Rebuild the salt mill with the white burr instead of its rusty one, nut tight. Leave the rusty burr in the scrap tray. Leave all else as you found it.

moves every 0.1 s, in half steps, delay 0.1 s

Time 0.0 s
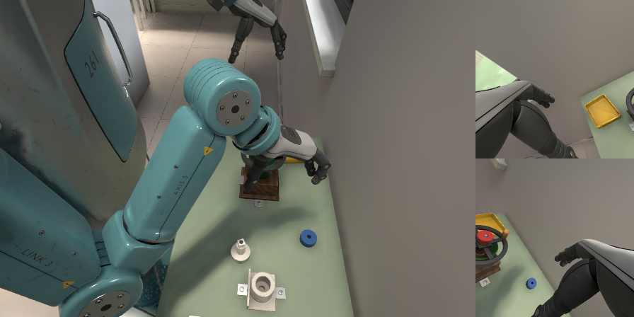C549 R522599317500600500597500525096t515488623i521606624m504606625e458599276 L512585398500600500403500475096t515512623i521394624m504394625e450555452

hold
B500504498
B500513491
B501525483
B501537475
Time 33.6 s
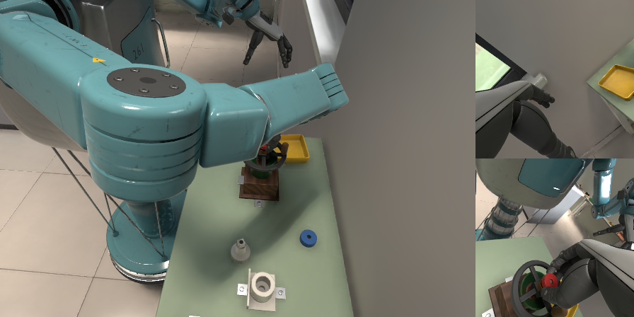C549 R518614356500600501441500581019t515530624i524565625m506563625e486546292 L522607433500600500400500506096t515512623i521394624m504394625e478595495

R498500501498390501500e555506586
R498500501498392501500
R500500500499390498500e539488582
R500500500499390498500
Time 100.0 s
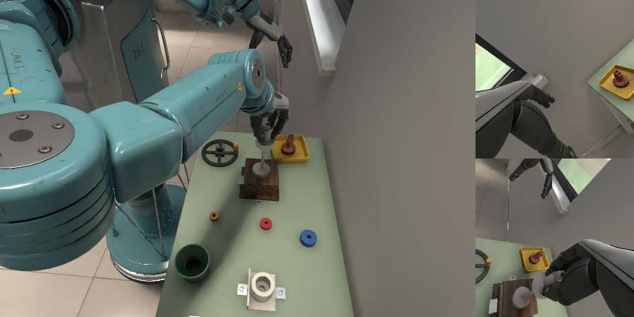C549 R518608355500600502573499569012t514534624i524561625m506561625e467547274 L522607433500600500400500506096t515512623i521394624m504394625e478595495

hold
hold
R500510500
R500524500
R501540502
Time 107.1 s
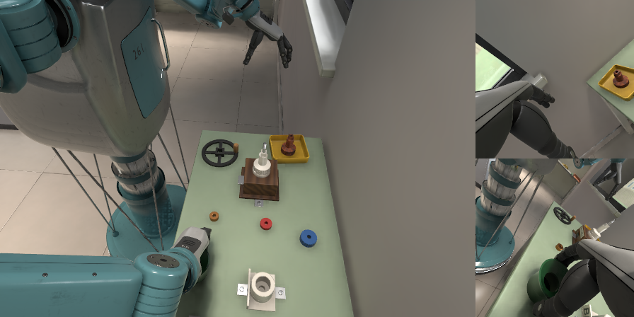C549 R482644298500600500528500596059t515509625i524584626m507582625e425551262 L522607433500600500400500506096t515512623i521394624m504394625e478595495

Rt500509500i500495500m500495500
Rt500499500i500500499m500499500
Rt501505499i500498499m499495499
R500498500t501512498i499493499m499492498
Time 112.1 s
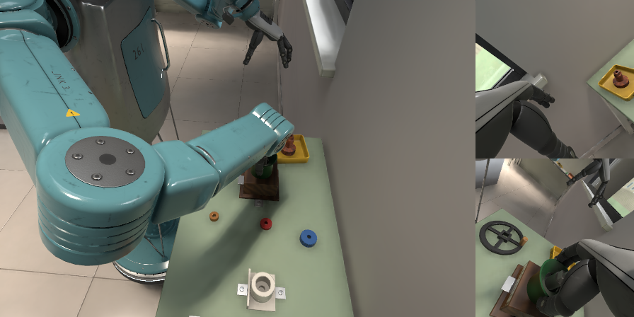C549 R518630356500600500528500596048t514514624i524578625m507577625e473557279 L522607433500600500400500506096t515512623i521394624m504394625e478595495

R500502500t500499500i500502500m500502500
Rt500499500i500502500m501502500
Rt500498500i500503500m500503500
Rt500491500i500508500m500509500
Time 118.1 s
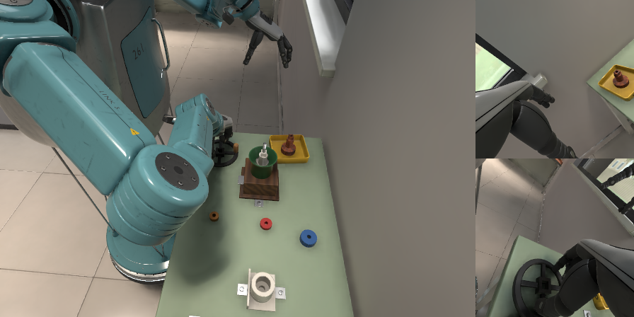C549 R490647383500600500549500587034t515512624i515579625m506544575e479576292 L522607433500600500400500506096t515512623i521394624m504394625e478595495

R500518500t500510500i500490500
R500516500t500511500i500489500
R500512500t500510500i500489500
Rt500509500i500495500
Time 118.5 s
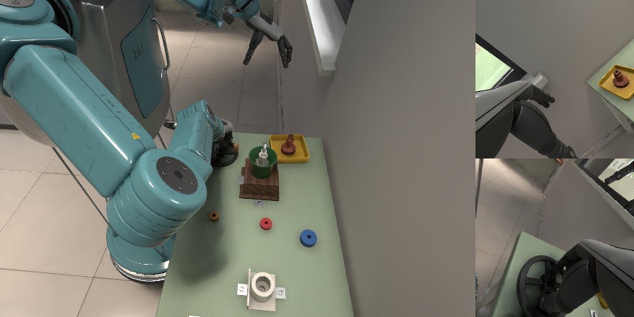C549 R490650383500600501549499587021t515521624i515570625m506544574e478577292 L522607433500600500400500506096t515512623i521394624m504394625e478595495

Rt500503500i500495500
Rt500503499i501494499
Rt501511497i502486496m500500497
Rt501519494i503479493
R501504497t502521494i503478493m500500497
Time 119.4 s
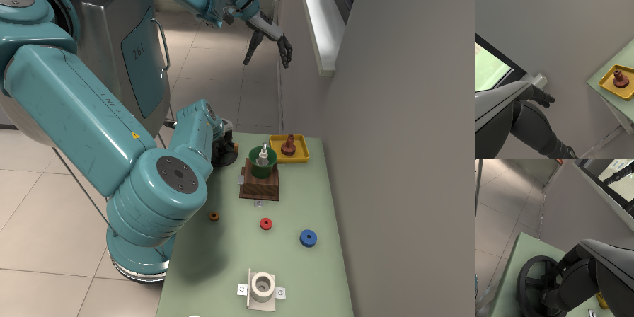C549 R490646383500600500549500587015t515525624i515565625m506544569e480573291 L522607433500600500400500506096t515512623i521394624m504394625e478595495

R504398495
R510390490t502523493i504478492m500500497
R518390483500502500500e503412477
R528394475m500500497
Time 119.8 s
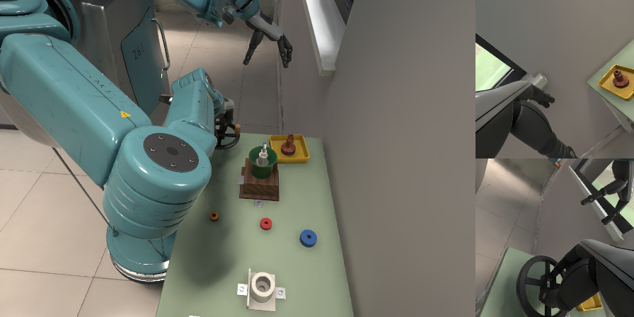C549 R492625381500600501549499587015t515525624i516565625m506544566e481558287 L522607433500600500400500506096t515512623i521394624m504394625e478595495

R540408461500504500500
R555426446500506500500
R569454434500508500500m500501498
R576480428498510501500
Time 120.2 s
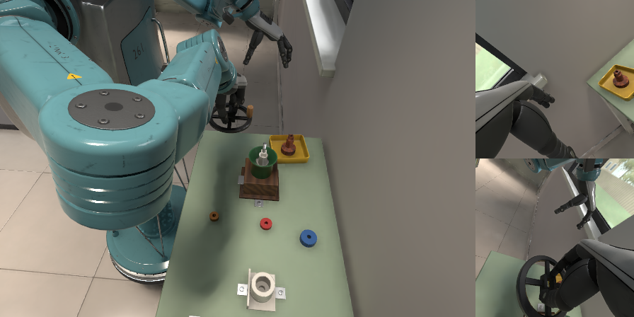C549 R501607372500600501552499585015t515525624i516565625m506544564e474545279 L522607433500600500400500506096t515512623i521394624m504394625e478595495

R575500429498510501500
R567508435500508500500
R546516456
R525520475
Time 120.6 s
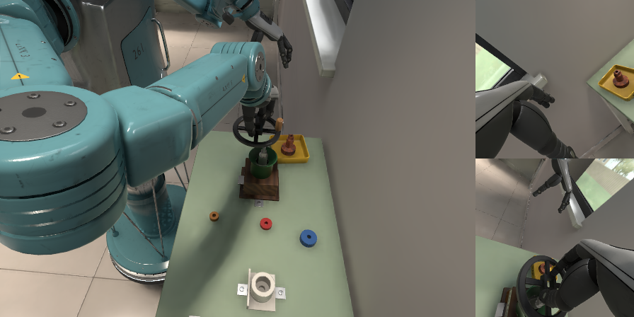C549 R516607358500600501558500582015t515525624i516565625m506545562e469545275 L522607433500600500400500506096t515512623i521394624m504394625e478595495

hold
R502504499
hold
R500500500
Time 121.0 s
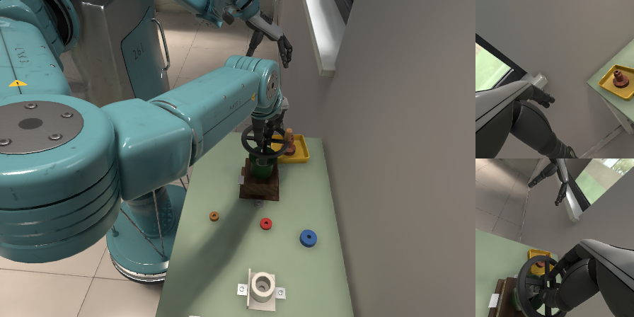C549 R518609356500600500558500582015t515525624i516565625m506545562e468545275 L522607433500600500400500506096t515512623i521394624m504394625e478595495

hold
R500500500500502500500
R499506503496504500500
R500512504492506502500e515496510
R503518505490506506500e523494517
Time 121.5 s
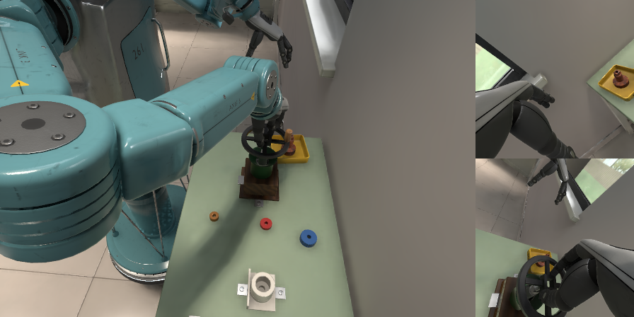C549 R518611356500600498559502581015t515525624i516565625m506545562e470545276 L522607433500600500400500506096t515512623i521394624m504394625e478595495

R506522503490502510500e528494521
R504524503491500509500
R504522503496500505500
R501518502
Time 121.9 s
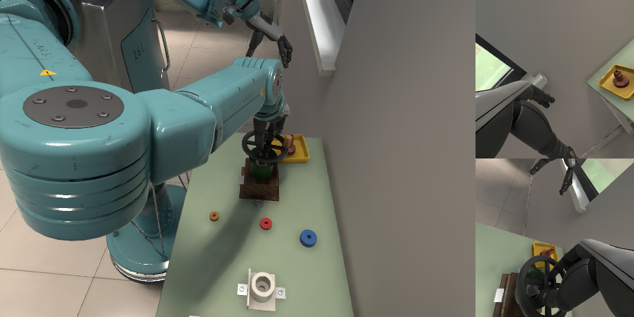C549 R519615356494599492560510579015t515525624i516565625m506545562e475545280 L522607433500600500400500506096t515512623i521394624m504394625e478595495

R500514500
R500510500
R497504499500500500500t503523493
R496502497
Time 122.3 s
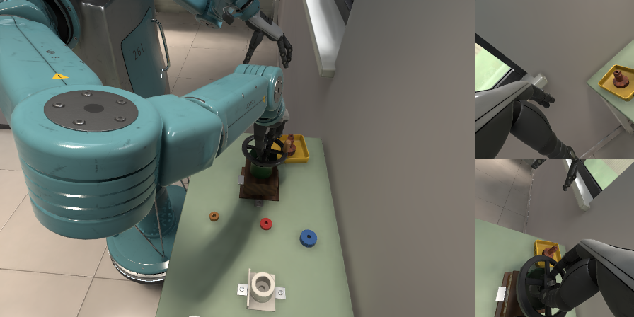C549 R519618356493599492560511579015t516525624i516566625m506545562e475547280 L522607433500600500400500506096t515512623i521394624m504394625e478595495

R495502496
R496502497503500496500
R496502497507500492500
R497504499509500488500
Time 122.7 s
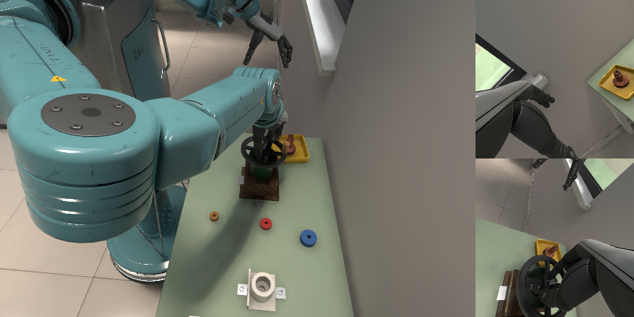C549 R518619356495600493560509579015t516525624i516566625m506545562e473548278 L522607433500600500400500506096t515512623i521394624m504394625e478595495

R497506499511500487500
R499508498509500491500
R500508500504500495500
hold
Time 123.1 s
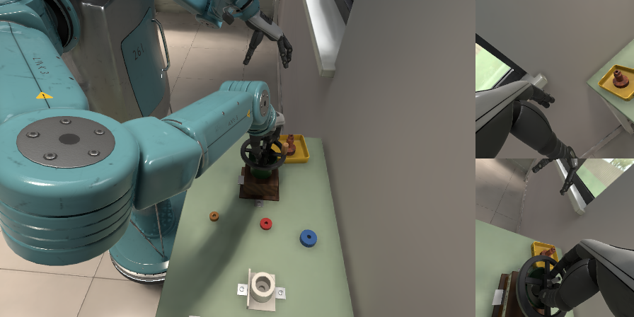C549 R518620356503600500561499579015t516525624i516565625m506545562e470550276 L522607433500600500400500506096t515512623i521394624m504394625e478595495

hold
R500500500
hold
hold
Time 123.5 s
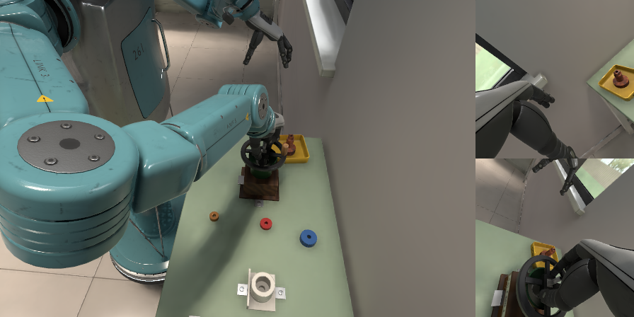C549 R518621356503600500561498579015t516525624i516565625m506545562e470551276 L522607433500600500400500506096t515512623i521394624m504394625e478595495

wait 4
R499502498t501511498i501488497
Rt500501500i500499500
Rt500499500i500501500
Rt500499500i500501500
R500502500t500498500i500502500
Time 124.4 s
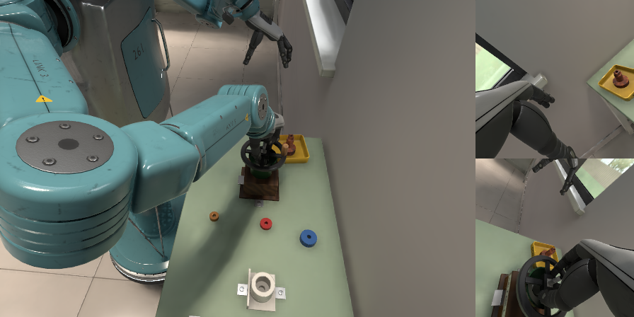C549 R518621356503600500561498579018t516523624i516568626m506545562e470551276 L522607433500600500400500506096t515512623i521394624m504394625e478595495

Rt500497500i501502500
Rt499495500i500506500m500499504
Rt499495500i500507500m500498507
Rt499498500i499504500m500499509
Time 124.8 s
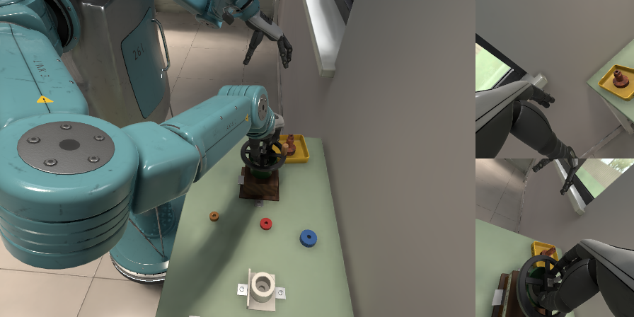C549 R518621356503600500561499579024t516519624i516573626m506544566e470551276 L522607433500600500400500506096t515512623i521394624m504394625e478595495

Rt499500500m500499507
R500494500t499498500i499503500m500500505
R500484500t500498500
R500468500t500498500m500501502
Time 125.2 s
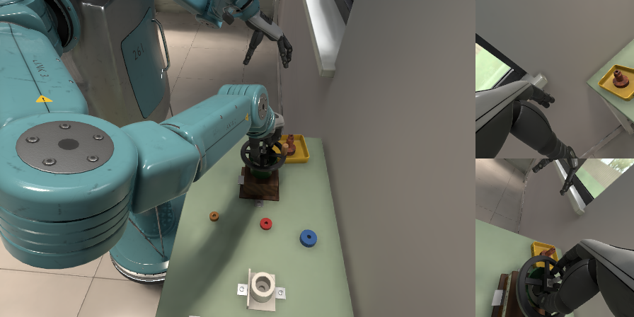C549 R518620356503600500561498579028t515517624i515577626m506543573e470550276 L522607433500600500400500506096t515512623i521394624m504394625e478595495

R500450500
R500446500
R500460500e496474497
R500478500
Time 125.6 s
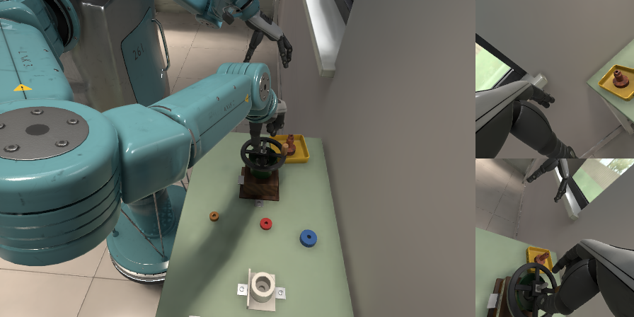C549 R518610356503600500561498579029t515517624i515578626m506544574e468545275 L522607433500600500400500506096t515512623i521394624m504394625e478595495

R500490500
hold
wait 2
Rt500499500i500501500m500500501
Rt500493501i501508501m499501512
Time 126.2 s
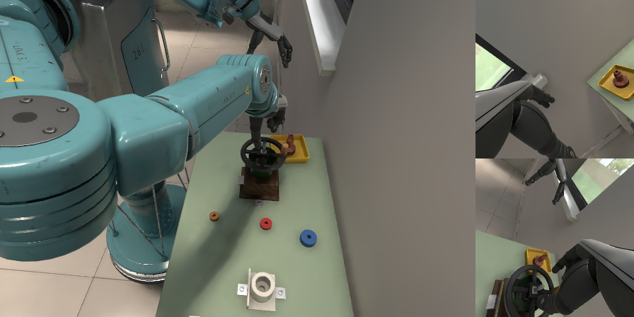C549 R518609356503600500561498579029t515516624i515578626m506544574e468544275 L522607433500600500400500506096t515512623i521394624m504394625e478595495

Rt500483501i503516501m499511533
Rt500476499i506523499m499541547
Rt500478498i507519498m500555539
Ri505513497m501550519
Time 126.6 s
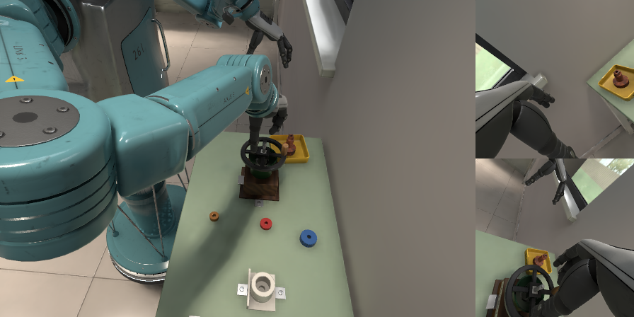C549 R518609356503600500561498579079t515494624i520600626m505576622e468544275 L522607433500600500400500506096t515512623i521394624m504394625e478595495

Ri504505499m501530503
Rm501513499
hold
Rt500499500
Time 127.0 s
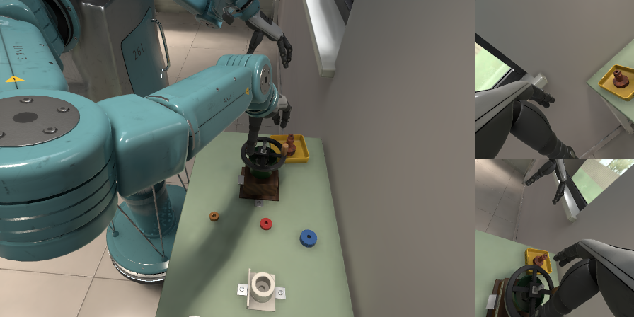C549 R518609356503600500561498579096t515488623i524605624m506606625e468544275 L522607433500600500400500506096t515512623i521394624m504394625e478595495

Ri500501500
hold
R496496497t500505501i500492501m500494500
R492486493500496500500t500511502i500487501m500489500
R476482477500490500500t500513501m500488500
R455484456501484502500t500512501m500488500
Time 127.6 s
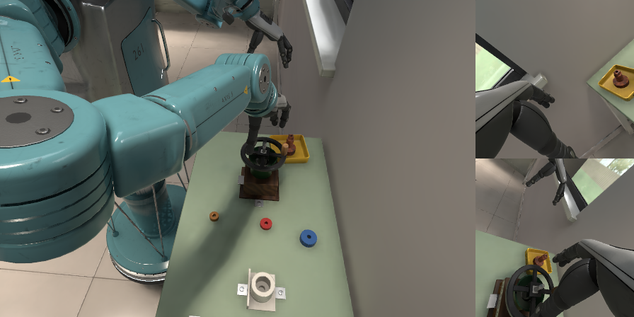C549 R517607355503600500559498581088t515493624i524594627m506598625e465543273 L522607433500600500400500506096t515512623i521394624m504394625e478595495

R436494439501476502500i500494499m500488500
R424504430499472503500i500490500m500488500
R424522430499472503500t500502498i500489500m500488500
R432546435500474504500t500506499i500489500m500488500
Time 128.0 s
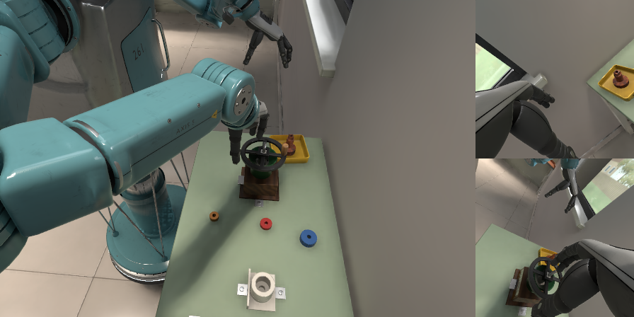C549 R503606342502600500544499590066t515504625i524585626m506584625e445546264 L522607433500600500400500506096t515512623i521394624m504394625e478595495

R443568447499478503500t500509500i500489500m500488500
R460578461499484503500t500510500i500490500m500495500
R472584474498488501500t500510500i500494500m500496500
R481588483498492501500t500510500i500497500
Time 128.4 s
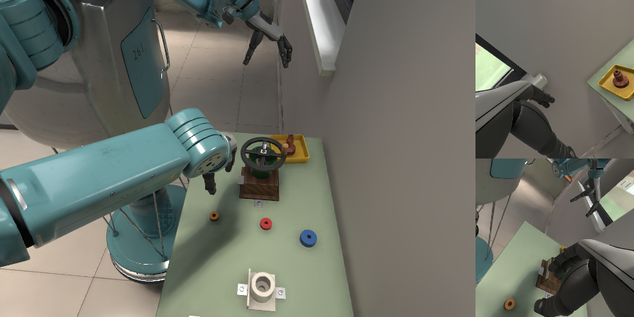C549 R492621332500600501531499595044t515513625i524572626m506572625e437550263 L522607433500600500400500506096t515512623i521394624m504394625e478595495

R487588489t500501500i500498500
R493586492500498500500t501507499i499495499m500495499e534514508
R495572496500498500500t500504500i500499500m500499500
R499550498t500508499i500498499m500498499
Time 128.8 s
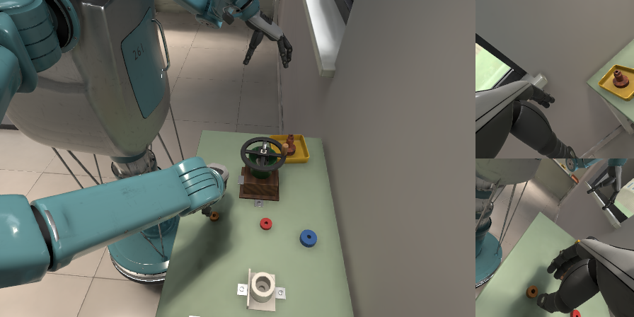C549 R490639329500600500528500596034t515520624i523568625m506569625e443554264 L522607433500600500400500506096t515512623i521394624m504394625e478595495

R500528500t500502500i500502500m500502500
R500510500i500502500
R500502500
Rt500499500
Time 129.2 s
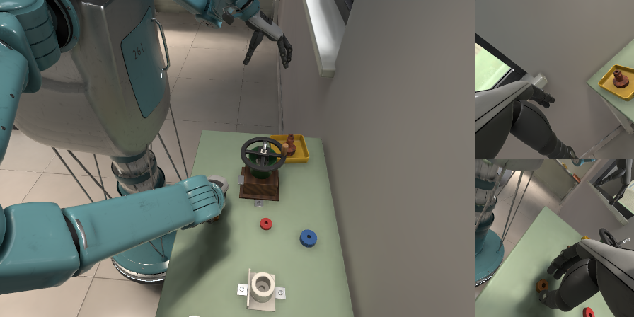C549 R489645329500600500528500596031t515524624i524570625m506570625e444555265 L522607433500600500400500506096t515512623i521394624m504394625e478595495

hold
R500504500
R501510502
R501518502
R501522502
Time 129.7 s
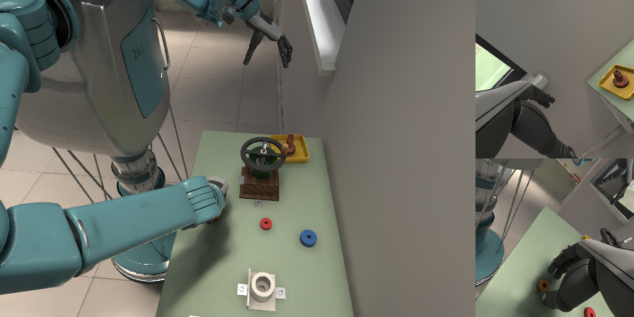C549 R490646330500600500528500596032t515523624i524570625m506570625e446556265 L522607433500600500400500506096t515512623i521394624m504394625e478595495

R500520500t500505500i500495500m500495500
R500516500t500511500i500489500m500490500
R500510500t500511500i500488500m500489500
Rt500502500i500499500m501500500
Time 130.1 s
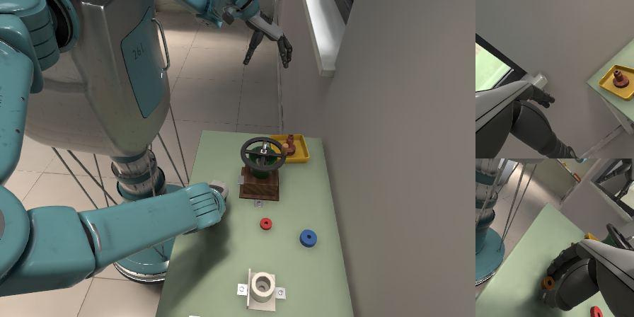C549 R490650330500600500528500596020t515529624i524564626m506564625e447557266 L522607433500600500400500506096t515512623i521394624m504394625e478595495

Rt500508498i499498499m500498499
Rt501515495i499495497m500496497
Rt501517494i499492497m499493497
Rt501515495m500493497
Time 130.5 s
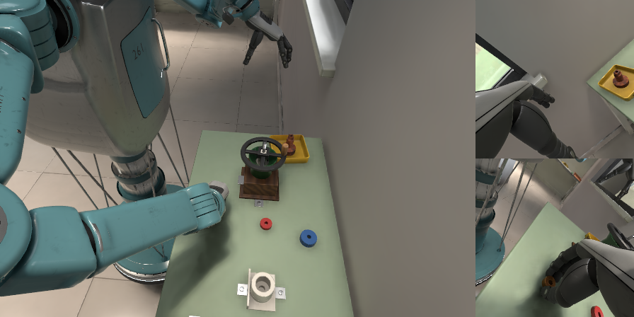C549 R490650329500600500528500596014t515533624i524562625m506562624e447557266 L522607433500600500400500506096t515512623i521394624m504394625e478595495

Rm500493498
R500496500
R500484500
R500458500
